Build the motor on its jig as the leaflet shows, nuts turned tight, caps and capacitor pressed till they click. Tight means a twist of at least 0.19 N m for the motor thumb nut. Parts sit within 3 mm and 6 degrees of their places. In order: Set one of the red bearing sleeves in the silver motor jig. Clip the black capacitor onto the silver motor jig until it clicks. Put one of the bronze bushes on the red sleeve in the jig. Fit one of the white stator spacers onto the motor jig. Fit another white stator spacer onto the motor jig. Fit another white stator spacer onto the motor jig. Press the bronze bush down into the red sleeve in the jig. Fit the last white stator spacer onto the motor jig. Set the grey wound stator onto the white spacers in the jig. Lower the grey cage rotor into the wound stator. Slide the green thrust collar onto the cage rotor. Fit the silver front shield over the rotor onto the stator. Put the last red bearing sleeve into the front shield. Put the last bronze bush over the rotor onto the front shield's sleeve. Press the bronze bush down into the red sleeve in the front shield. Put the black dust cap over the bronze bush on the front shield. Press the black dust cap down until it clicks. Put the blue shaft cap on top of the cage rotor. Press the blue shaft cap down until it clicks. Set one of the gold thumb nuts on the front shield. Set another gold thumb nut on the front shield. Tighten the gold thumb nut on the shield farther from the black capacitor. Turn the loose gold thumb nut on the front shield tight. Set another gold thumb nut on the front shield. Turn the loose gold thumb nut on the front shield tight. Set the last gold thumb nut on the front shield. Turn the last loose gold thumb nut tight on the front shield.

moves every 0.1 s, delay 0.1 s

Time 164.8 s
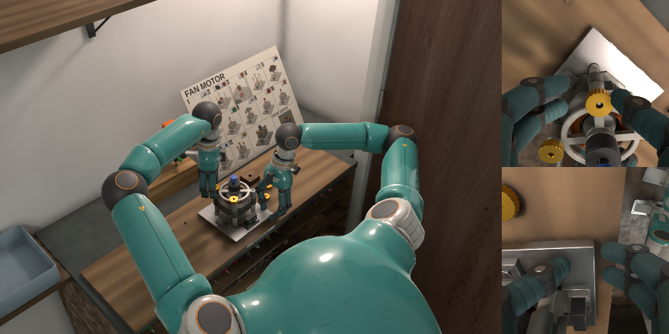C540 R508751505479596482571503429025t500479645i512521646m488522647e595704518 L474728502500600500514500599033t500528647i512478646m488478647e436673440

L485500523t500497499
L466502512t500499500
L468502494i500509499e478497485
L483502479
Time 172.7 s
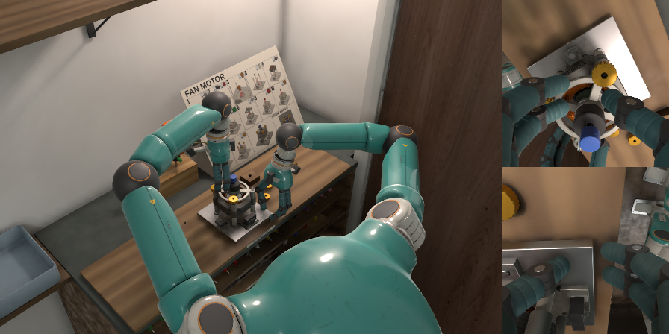C540 R508751505478596482571503429026t500478645i512521646m488522647e595704518 L476722500499600498461502592027t500522645i512479646m488479646e438666438

L511500489501451500500
L511501489501452500500
L511502490501455500500
L508503492501464500500
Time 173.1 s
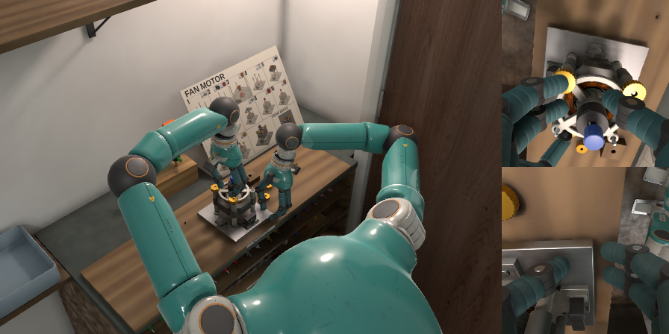C540 R508751505478596482571503429026t500478645i512521646m488522647e595704518 L481722495499600499410500544028t500523645i512478646m488479646e438660435

L505504495501475500500
L502503498500487499500
Rt500493504
hold
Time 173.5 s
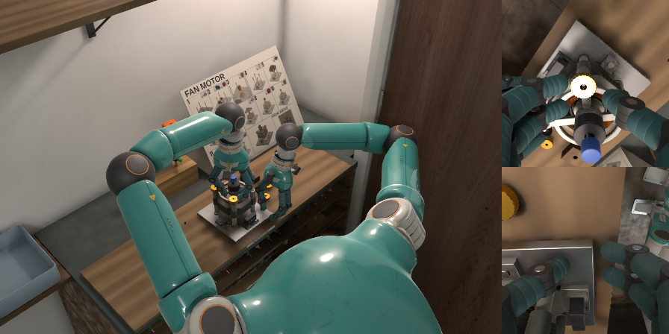C540 R508751505478596482571503429026t500478645i512521646m488522647e595704518 L483723493500600500401500515028t500523645i512478646m488479646e438659434

L500501502500500500500
Rt500493503
hold
L498504501
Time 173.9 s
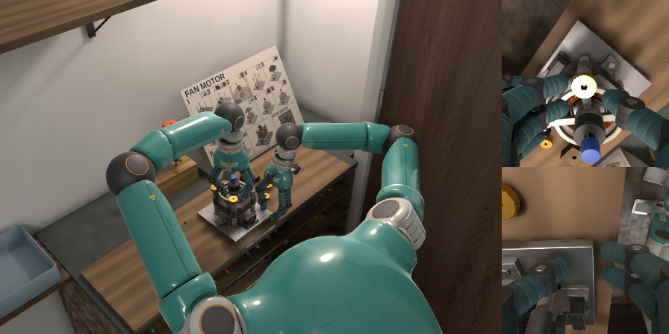C540 R508751505478596482571503429025t500479646i512521646m488522647e595703518 L483723493500600500401500514028t500523645i512478646m488479646e438659434

L498508500
Rt500492502 L498511500
L500512499
L504509492
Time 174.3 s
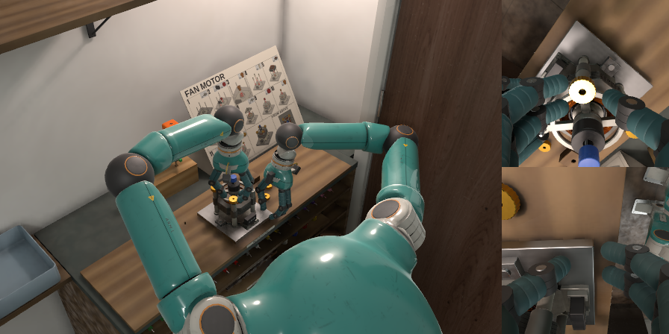C540 R508751505478596482571503429026t500479646i512521646m488522647e595703518 L483726493500600500401500515028t500523645i512478646m488479646e437660434

L508504488
L511501506
L510500527
Rt500493502 L495501529
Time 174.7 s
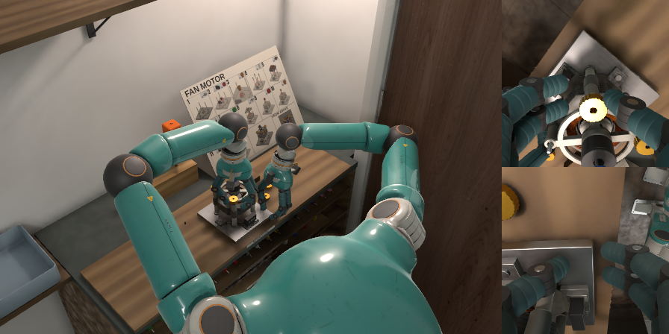C540 R508751505479596483571503429026t500478645i512521646m488522647e595703518 L486728490500600500401500514030t500526646i512478646m488479646e438660435

L479501513500500500500t500495499
L476501486e481493484
L488500468
L507501471i500509499
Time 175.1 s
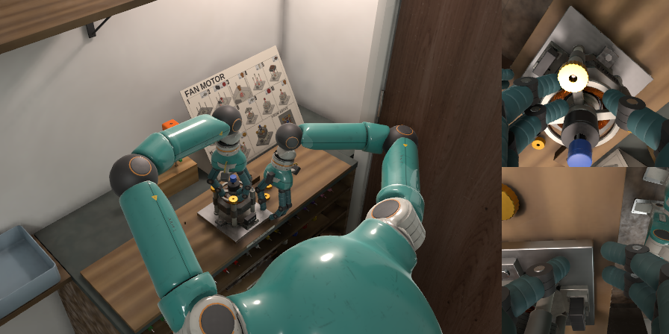C540 R508751505478596482571503429026t500478645i512521646m488522647e595704518 L481728493500600501401500514032t500523645i512471648m488477646e435660433

L521502487m500506499
L522501516499500500500i500502500
L510501534
L493501532
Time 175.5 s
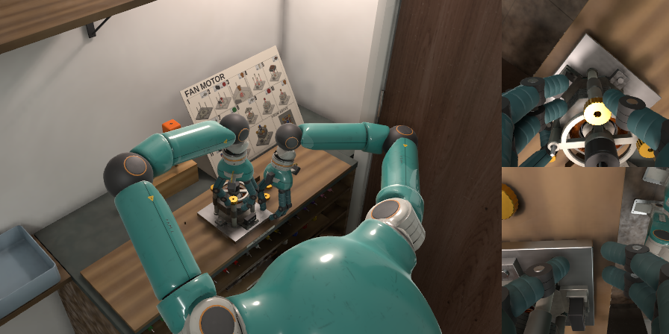C540 R508751505479596482571503429026t500478645i512521646m488522647e595704518 L486728492499600500401499513034t500529646i512479647m488478646e441660437

L478502513t500493499
Rt500493503 L476501487t500498500
L488501468
L507501471t500501500
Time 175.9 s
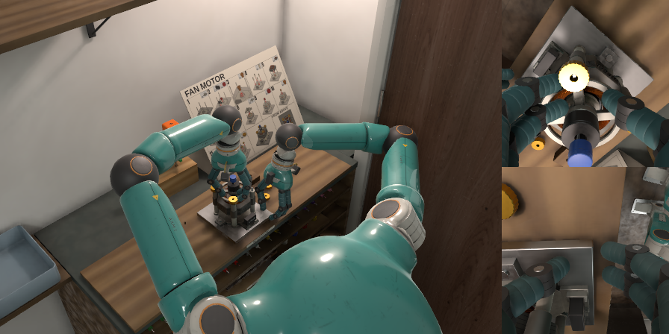C540 R508751505478596482571503430026t500478645i512521646m488522647e595704518 L481728493500600500401500514031t500522645i512471648m488477647e435660433

L521502487i500505499
L522501515
L511501534i500501500m500501500
Rt500494503 L493501532i500499500
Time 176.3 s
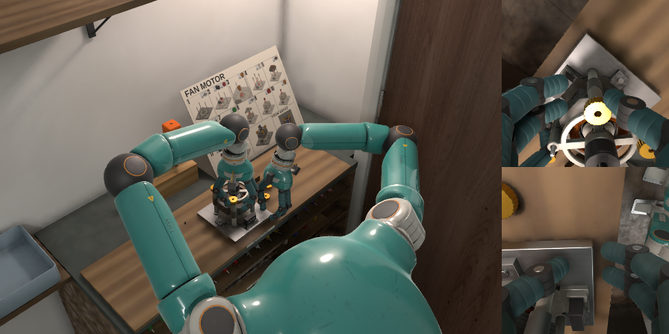C540 R508751505479596482571503429026t500478645i512521646m488522647e595704518 L486728492499600500401499513035t500530647i512478647m488478646e441661437

L478501513t500492499i500499500
Rt500493504 L476500486t500497500
L489500468t500499500i500501500
L507501472
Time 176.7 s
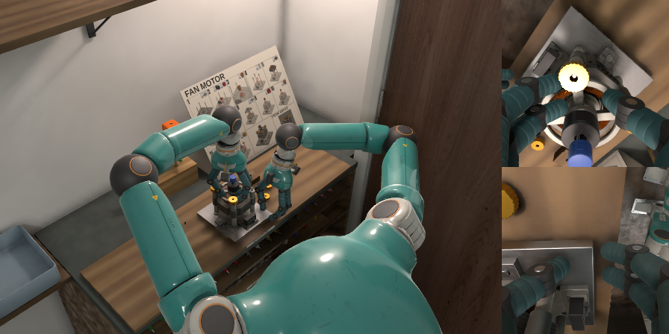C540 R508751505478596482571503430026t500479645i512521646m488522647e595704518 L481728493500600500401500514031t500522646i512471648m488477647e435660433

Rt500493503 L521502488t500501500i500505499
L522501515m500504499
L511501534
Rt500493502 L493501532
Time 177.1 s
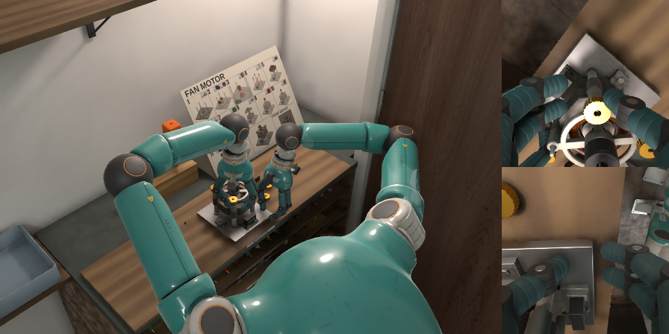C540 R508751505478596482571503429026t500478646i512521646m488522647e595704518 L486728490499600499401499513033t500527646i512478647m488477647e438660435

L478502513t500493498
L476501486t500498499i500499500e480493484
L489500468t500499500
L507501471i500508498
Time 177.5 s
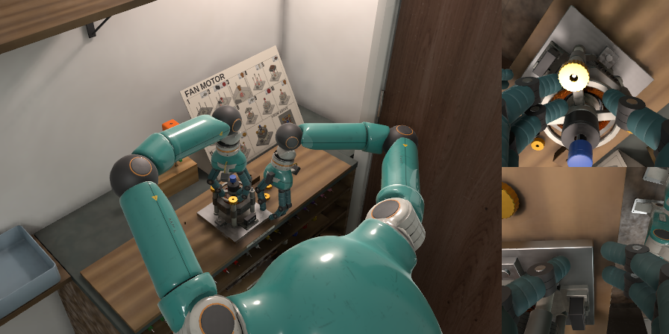C540 R508751505478596482571503430026t500478645i512521646m488522647e595704518 L481728493500600500401500514032t500523645i512471648m488477647e435660433

L521502487
L522501516i500502500
L511501535
L493501532
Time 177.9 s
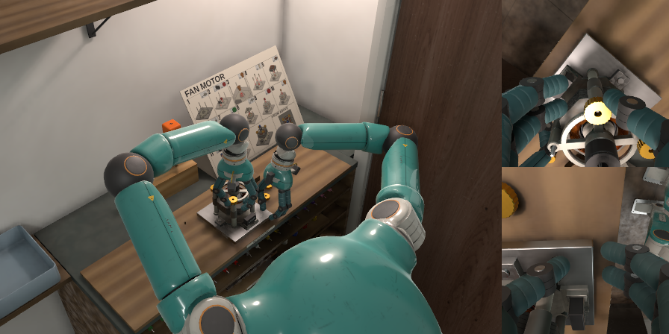C540 R508751505478596482571503430026t500478645i512521646m488522647e595704518 L486728490499600500401499513033t500528647i512478646m488478647e439659435

Rt500493502 L478502513t500493498
L476501486t500498499
L488500468
L507501472
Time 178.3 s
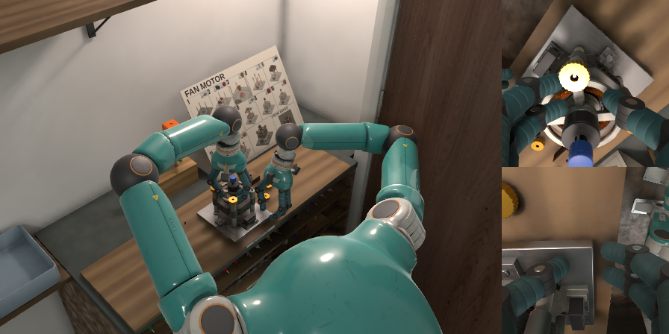C540 R508751505478596482571503430026t500478645i512521646m488522647e595704518 L481728495500600500401500514031t500523645i512471648m488478646e438661435

L522502487i500505499
L522501515
L511501534i500501500
Rt500494503 L493501532
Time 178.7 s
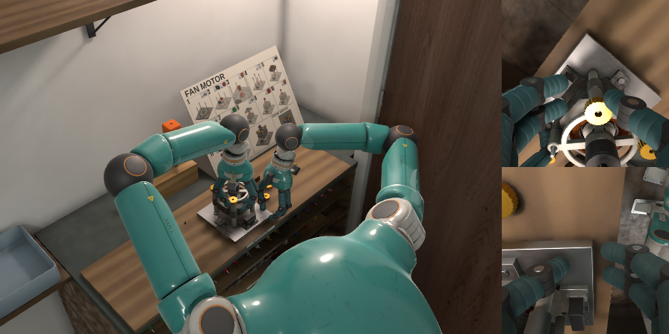C540 R508751504479596482571503430026t500478645i512521646m488522647e595704518 L486728492499600500401499513035t500530646i512478647m488478646e441661437

L478502513t500493499i500499500
L476500486t500498500
L489500468
L507501472i500508498
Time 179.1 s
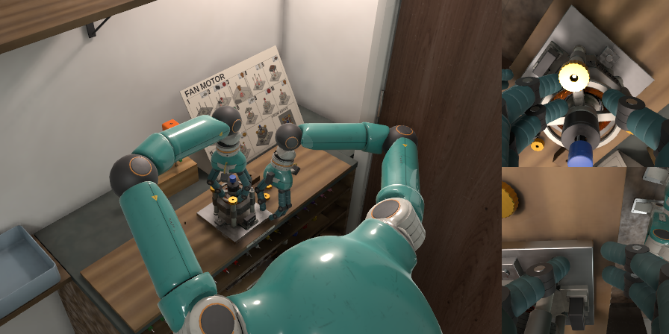C540 R508751504478596482571503430026t500478645i512521646m488522647e595704518 L481728493500600500401500514032t500523645i512471648m488477647e435660433

L522502488
L523501515i500502500
L511501534
L493501532
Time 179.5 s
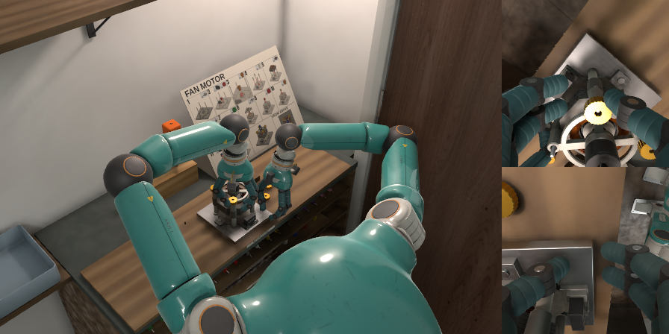C540 R508751504478596482571503430026t500478645i512521646m488522647e595704518 L486728492499600500401499513035t500530647i512478646m488478646e441661437

L478502513t500492498
L476500487t500498499e480494484
L489500468
L507501471t500501500i500508498
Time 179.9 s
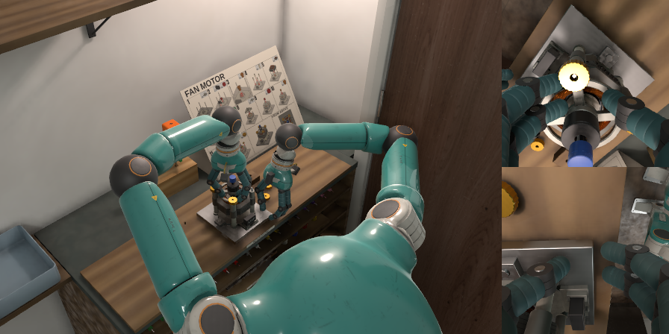C540 R508751504478596482571503430026t500478645i512521646m488522647e595704518 L481728495500600500401500514031t500522645i512471648m488478646e437662435

L522502488
L522501516
L511501532i500500501
L498501521i500499500
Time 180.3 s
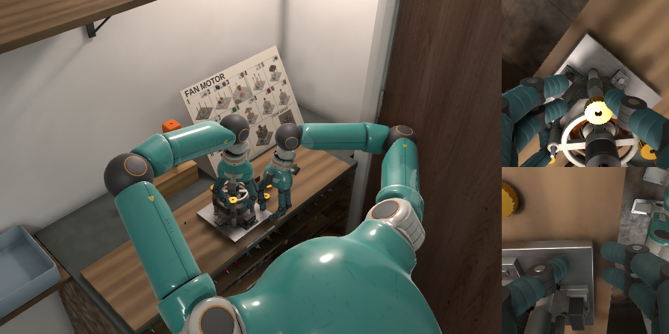C540 R508751504478596482571503430026t500478645i512521646m488522647e595704518 L486728490499600500401499513033t500528646i512478646m488478647e439659435

L487502498t500492499
L486501491t500495500
Lt500498500
Lt500501500
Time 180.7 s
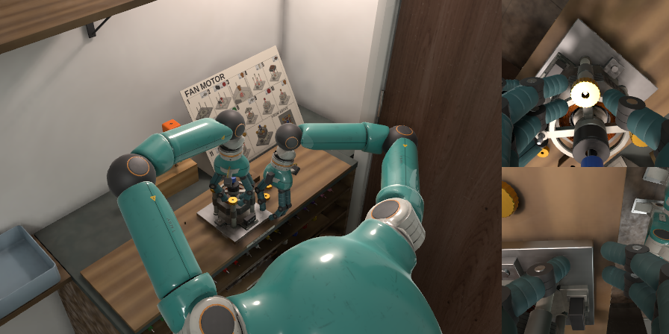C540 R508751504478596482571503430026t500478645i512521646m488522647e595704518 L483729492500600500401500514027t500522645i512478646m488478646e438661435

hold
Lt500501500
hold
L501500496
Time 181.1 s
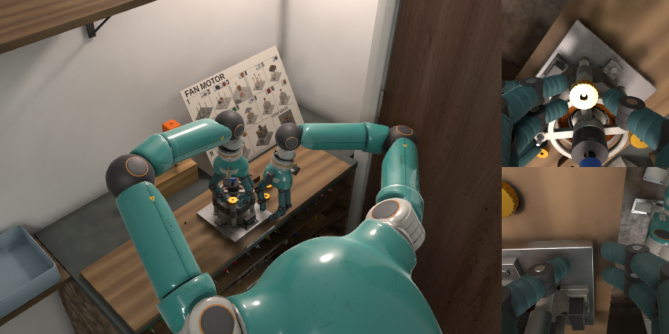C540 R508751504478596482571503430026t500478645i512521646m488522647e595704518 L483729493500600500401500514028t500523645i512478646m488478646e438661435

L503500486
L507500494
L511500519
L503501531
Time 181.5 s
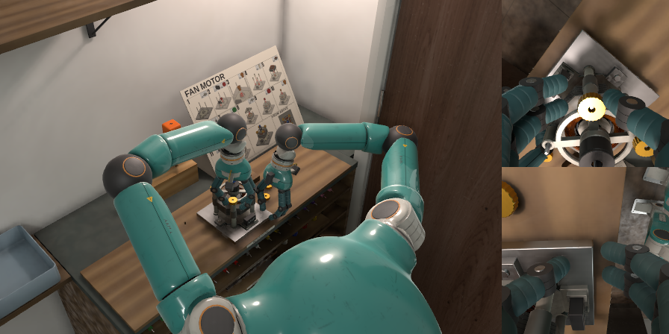C540 R508751504478596482571503430026t500478645i512521646m488522647e595704518 L485728490500600500401500514030t500525646i512478646m488478646e437660434

L486501523
L476501499
L481500474
L497501467i500507499
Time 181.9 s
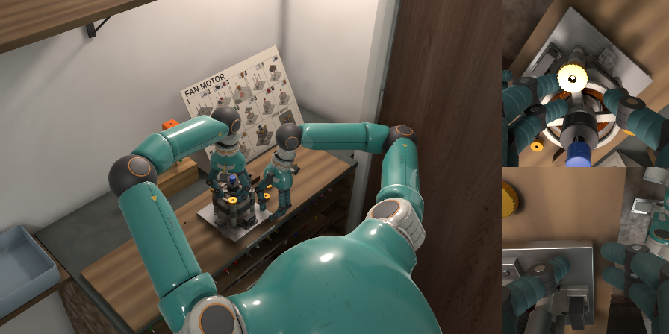C540 R508751504478596482571503430026t500478645i512521646m488522647e595704518 L480728493500600501401500514034t500523646i512470648m488476647e435661434

L516501478i500510499
L523502502i500504500m500508499e516496509
L518501527i500501500m500503500e525504519
L501501534i500499500m500501500e518509516
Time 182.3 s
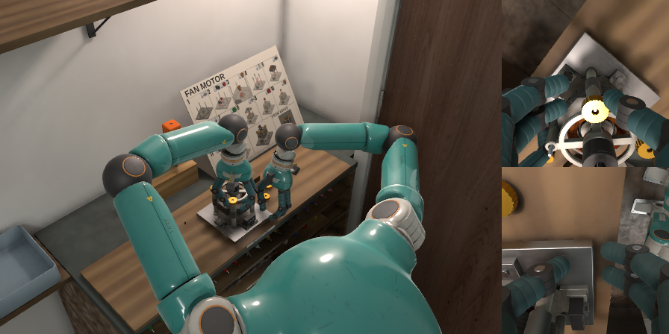C540 R508751504478596482571503430026t500478645i512521646m488522647e595704518 L486728490499600500401499514031t500527646i512479647m488478647e437659433

L484502523t500493499
L475501500
L481500475t500499500
L497501468i500506499
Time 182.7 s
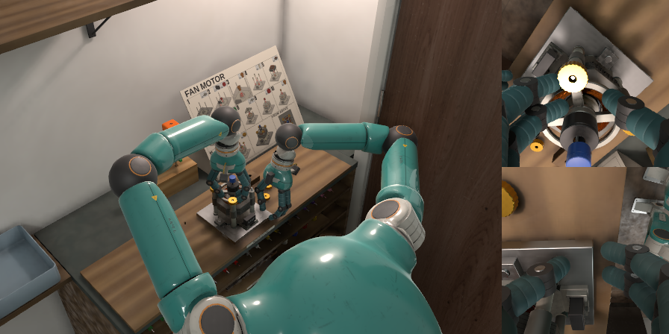C540 R508751504478596482571503430026t500478645i512521646m488522647e594704519 L480728495500600500401500514032t500522646i512469648m488479647e438662436

L516501478i500510498
L523502500i500504499m500507498
Rt500493502 L518501527m500503499
L501501534m500501500
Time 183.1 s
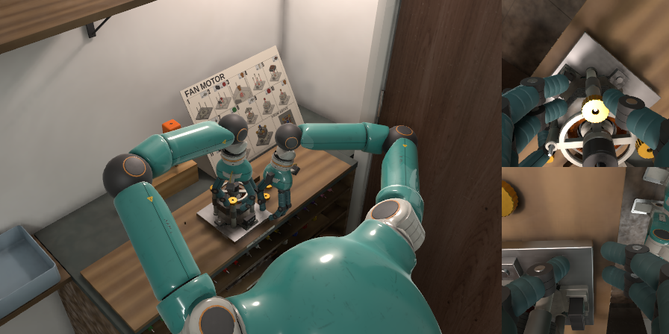C540 R508751504478596482571503430026t500478645i512521646m488522647e594704518 L486728492499600500401499513034t500529647i512479646m488478646e439660436

L484501524i500499500
L475502500
L480501475
L493501473i500506499
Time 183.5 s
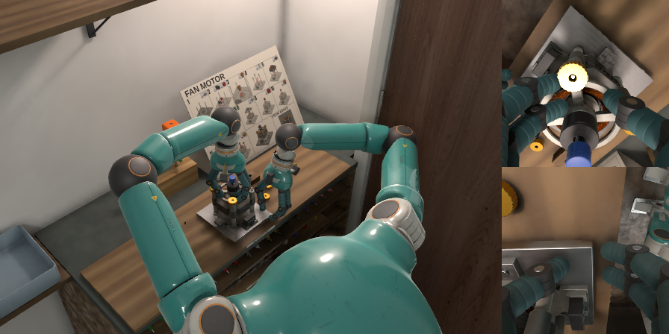C540 R508751504478596482571503430026t500478645i512521646m488522647e594704519 L480728495500600500401500514033t500523646i512469648m488478647e438662436

Rt500494503 L506501493i500511499
L509502505498492501500i500507499
L506501507499475500500i500502500m500507498
L502500503500462500500i500499500m500502499
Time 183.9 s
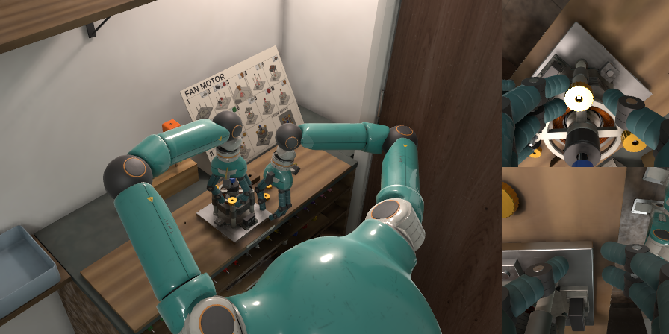C540 R508751505478596482571503430027t500477645i512521646m488522647e595704518 L482729492500600500400500504028t500523646i512479647m488477647e437661434

Rt500495502 L500500501500458500500e507487496
L500501501500468500500
L500501501500484500500
hold
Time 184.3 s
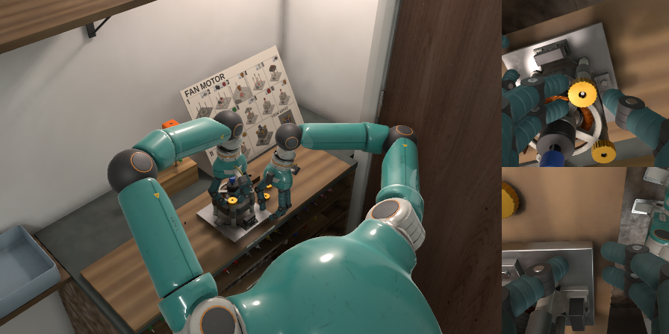C540 R508751505478596482571503430027t500477645i512521646m488522647e595704518 L482729492500600500411500454028t500523646i512478647m488479646e440656433

Rt500496503
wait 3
L500500501
Rt500496502
hold
hold
L500501500501500497500
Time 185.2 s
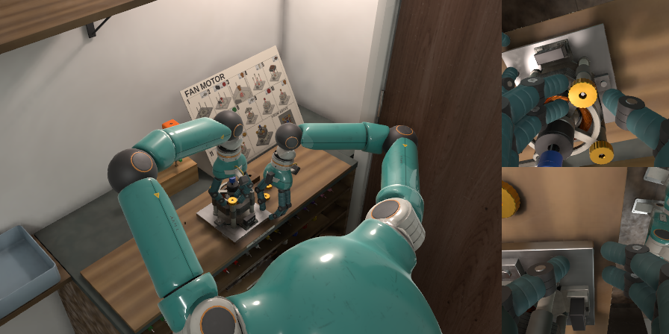C540 R508751505478596482571503430026t500478646i512521646m488522647e595704518 L482728492500600500411500454028t500523646i512478647m488479646e440656433

Rt500496501 L499501498502500495500t500495500i500505500m500503501
L499502498502500496500t500494500m500504501
Li500505500m500504500
L500501501t500494500i500506500m500501500
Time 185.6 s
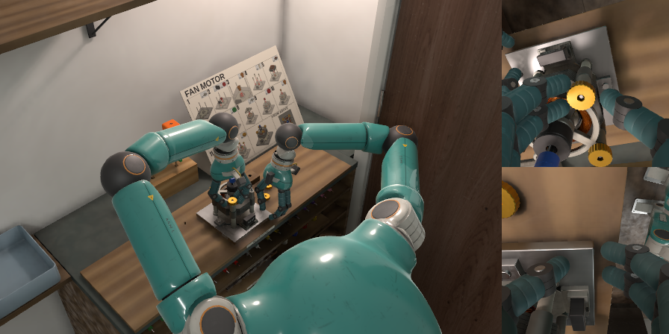C540 R508751505478596482571503430026t500478645i512521646m488522647e595704518 L482729491505600503412505454023t500520646i512481647m488480647e436656431

Rt500496502 Lt500494500i500501500
Lt500498499i500502499m500503499
Lt500495498i500505498m500506498
L500501502t500494496i500508497m500508497
Lt500494497i500507498m500507498
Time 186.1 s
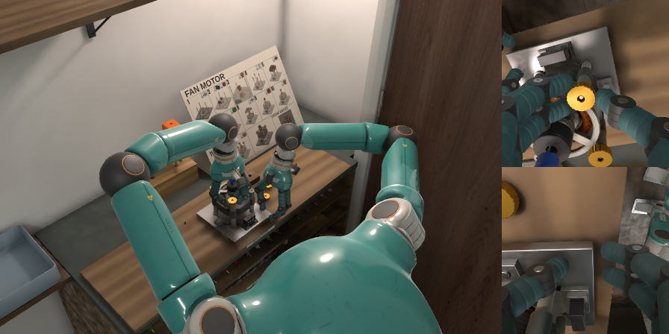C540 R508751505478596482571503430027t500478645i512521646m488522647e595704518 L482729491505600503412506454017t500516646i512482647m488481647e436656431

Lt500493497i500507498m500507498
hold
Li500506498
hold
Lt500491497i500508498m500508498
Lt500483493i500514495m500514495
Rt500497503 L499500501500502500500t500475487i500520491m500521492
L499500502500516500500i500520491
L499500502500532500500i500520491
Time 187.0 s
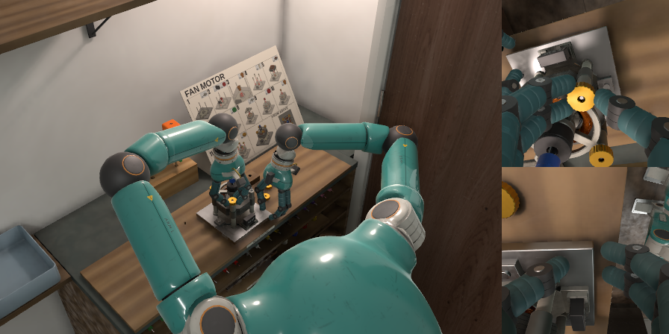C540 R508751505478596482571503430026t500478645i512521646m488522647e595704518 L482729491505600502410506457015t500515645i512484646m488483646e436657431

L499500502500540500500t500475486i500522490m500522491
L499500502500541500500t500471484i500524489m500524489
Rt500496502 L499500502500541500500t500469481i500527487m500527487
L499500501500539500500t500468480i500528486m500527487
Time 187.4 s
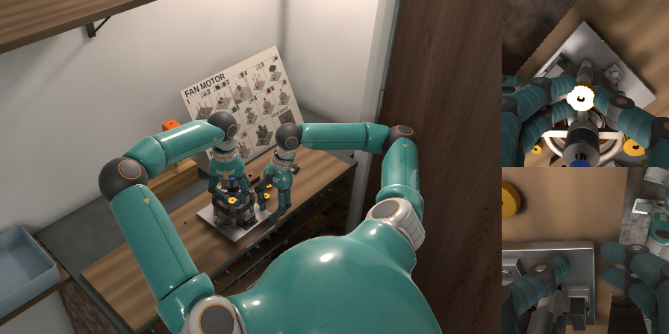C540 R508751505478596482571503430026t500479646i512521646m488522647e595704518 L482729492506600500401506513014t500514645i512484646m488484646e434661433

L499500500500525500500
hold
Rt500496501
hold
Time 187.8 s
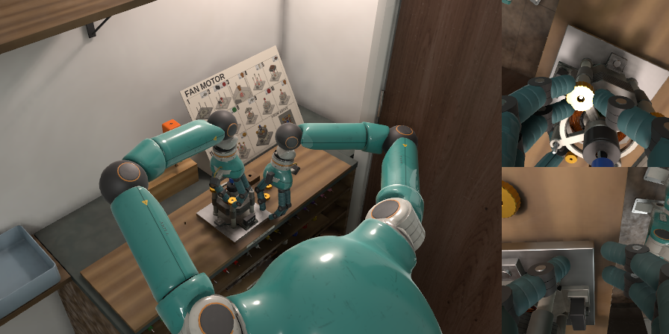C540 R508751505478596482571503430026t500478645i512521646m488522647e595704518 L482729492505600499409505540013t500514644i512484646m488484646e434664434

Lt500475487i500522490m500521491
R503508501 L499500499499501501500t500491497i500508498m500507498
R503505501t500496502 L499499499t500501500i500499500m500499500
R502502501 Lt500502500i500498500m500498500
R502498501 L499499499t500503499i500498499m500497499
